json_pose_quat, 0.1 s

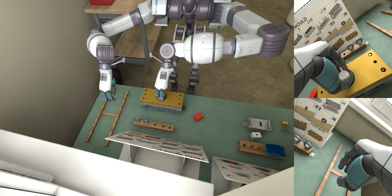R 775 -346 142, 0 0 -100, 100 0 0, 20, tips 21 38 153, 34 78 154, 9 78 154. L 694 -68 122, -1 0 -100, -100 0 1, 25, tips 22 -36 153, 34 -80 154, 9 -81 154. Base. Camera 1256 88 925, -52 -24 -82, -26 96 -11
{"right": {"position": [0.775, -0.346, 0.142], "rotation": [0.000, -0.706, -0.708, 0.000], "gripper": 0.020, "thumb": [0.021, 0.038, 0.153], "index": [0.034, 0.078, 0.154], "middle": [0.009, 0.078, 0.154]}, "left": {"position": [0.694, -0.068, 0.122], "rotation": [0.003, 0.708, -0.707, -0.004], "gripper": 0.025, "thumb": [0.022, -0.036, 0.153], "index": [0.034, -0.080, 0.154], "middle": [0.009, -0.081, 0.154]}, "base": [0.000, 0.000, 0.000]}

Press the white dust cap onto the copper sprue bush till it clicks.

{"right": {"position": [0.775, -0.346, 0.141], "thumb": [0.021, 0.038, 0.154]}, "left": {"position": [0.695, -0.069, 0.113], "rotation": [0.003, 0.707, -0.707, -0.005], "gripper": 0.009, "thumb": [0.024, -0.061, 0.145], "index": [0.032, -0.066, 0.150], "middle": [0.008, -0.072, 0.151]}}
